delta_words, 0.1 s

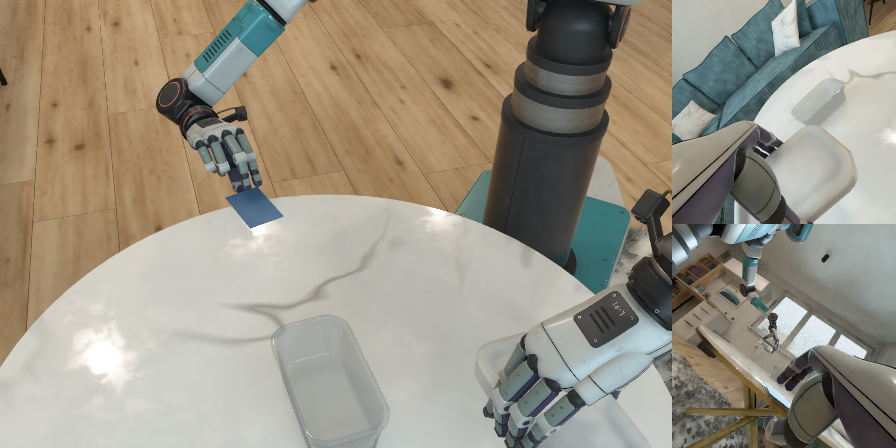R -135 641 861, 39 62 -68, 31 -79 -53, 42, tips 15 18 122, 24 75 123, 6 75 123, -9 31 79, -19 32 71. L 190 515 374, 0 100 0, 97 0 23, 93, tips 15 10 121, 21 -99 120, 4 -96 124, -13 -95 120, -28 -93 102. Camera 1097, 0 64 77, 100 0 0

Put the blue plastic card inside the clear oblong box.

R right 4 near 7 open 1t500497500i500499500m500499500r500500499l501500500 L right 0 tipaway 0 close 15t499465501i500513503m501515500r501510501
